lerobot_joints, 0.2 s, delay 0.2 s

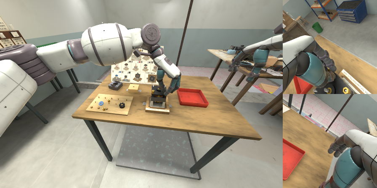R joints -13 105 64 108 83 -70 37, 726 -449 220, -1 0 -100, 100 -5 -1, 90, tips 22 3 153, 34 113 155, 9 113 154. L joints 131 28 -84 96 121 -72 -49, 661 -85 140, 1 0 -100, 43 90 1, 0, tips 22 -49 152, 34 -67 155, 9 -71 154. Torso joints 278. Base. Head 4 38. Camera 264 7 420, 79 6 -61, 7 -100 0
{"right_j1.pos": -12.7, "right_j2.pos": 105.1, "right_j3.pos": 64.3, "right_j4.pos": 108.3, "right_j5.pos": 82.5, "right_j6.pos": -70.5, "right_j7.pos": 37.0, "right_grip.pos": 75, "right_thumb_x.pos": 21.6, "right_thumb_y.pos": 2.9, "right_thumb_z.pos": 153.3, "right_index_x.pos": 33.9, "right_index_y.pos": 113.2, "right_index_z.pos": 154.7, "right_middle_x.pos": 9.4, "right_middle_y.pos": 112.9, "right_middle_z.pos": 154.3, "left_j1.pos": 130.6, "left_j2.pos": 28.0, "left_j3.pos": -84.0, "left_j4.pos": 96.4, "left_j5.pos": 121.5, "left_j6.pos": -72.1, "left_j7.pos": -49.2, "left_grip.pos": 0, "left_thumb_x.pos": 21.9, "left_thumb_y.pos": -49.4, "left_thumb_z.pos": 152.2, "left_index_x.pos": 33.7, "left_index_y.pos": -67.0, "left_index_z.pos": 154.6, "left_middle_x.pos": 8.7, "left_middle_y.pos": -71.4, "left_middle_z.pos": 154.0, "t1.pos": 278.0, "forward.pos": 0.0, "left.pos": 0.0, "turn_left.pos": 0.0, "pan.pos": 4.3, "tilt.pos": 37.9}

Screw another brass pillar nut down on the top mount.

{"right_j1.pos": -12.5, "right_j2.pos": 105.0, "right_j3.pos": 64.4, "right_j4.pos": 108.3, "right_j5.pos": 82.7, "right_j6.pos": -70.6, "right_j7.pos": 36.9, "right_grip.pos": 76, "right_thumb_x.pos": 21.6, "right_thumb_y.pos": 2.5, "right_thumb_z.pos": 153.2, "right_index_x.pos": 33.8, "right_index_y.pos": 113.5, "right_index_z.pos": 154.7, "right_middle_x.pos": 9.4, "right_middle_y.pos": 113.1, "right_middle_z.pos": 154.3, "left_j1.pos": 129.3, "left_j2.pos": 14.9, "left_j3.pos": -82.0, "left_j4.pos": 80.6, "left_j5.pos": 128.6, "left_j6.pos": -103.6, "left_j7.pos": -92.5, "left_grip.pos": 0, "left_thumb_x.pos": 22.7, "left_thumb_y.pos": -56.6, "left_thumb_z.pos": 149.8, "left_index_x.pos": 33.1, "left_index_y.pos": -62.5, "left_index_z.pos": 153.5, "left_middle_x.pos": 8.6, "left_middle_y.pos": -67.6, "left_middle_z.pos": 152.7, "t1.pos": 276.4, "forward.pos": 0.0, "left.pos": 0.0, "turn_left.pos": 0.0, "pan.pos": 4.2, "tilt.pos": 37.9}
